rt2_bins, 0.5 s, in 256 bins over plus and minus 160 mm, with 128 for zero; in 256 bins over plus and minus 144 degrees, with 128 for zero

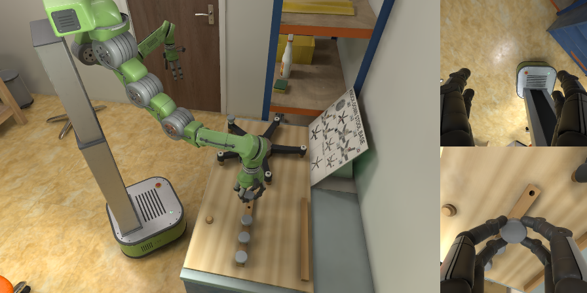R 348 -678 108, 1 0 -100, 100 -10 1, 18, tips 19 -16 146, 18 18 146, -18 17 146, -18 -17 146. L 427 274 142, 0 0 -100, 0 -100 0, 126, tips 18 74 147, 18 -74 147, -18 -74 147, -18 74 147. Base. Camera -41 -1202 991, 33 64 -70, 88 -48 -2

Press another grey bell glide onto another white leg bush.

0 137 221 167 128 128 129 250 128 133 125 128 122 123 128 122 124 128 134 123 128 128 128 128 128 128 0 128 128 128 128 128 128 128 128 128 128 128 128 128 128 128
